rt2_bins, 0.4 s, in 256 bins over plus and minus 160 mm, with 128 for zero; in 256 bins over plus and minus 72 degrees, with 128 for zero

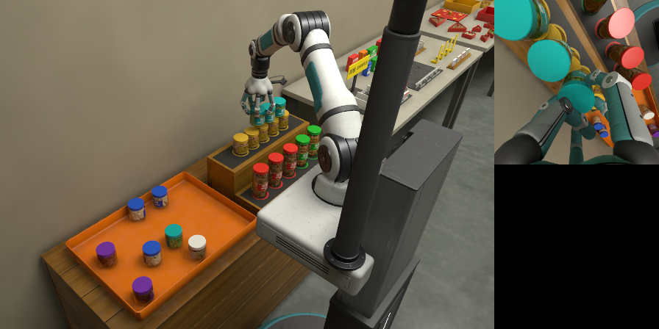R 614 -349 301, 0 0 -100, -1 100 0, 48, tips 0 28 100, 34 -12 148, 21 27 146, -20 27 147, -33 -13 148. Base. Camera -273 795 1141, 50 -62 -61, -76 -65 4

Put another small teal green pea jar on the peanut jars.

0 128 125 117 128 128 133 201 128 128 128 128 128 128 128 128 128 128 128 128 128 128 128 128 128 128
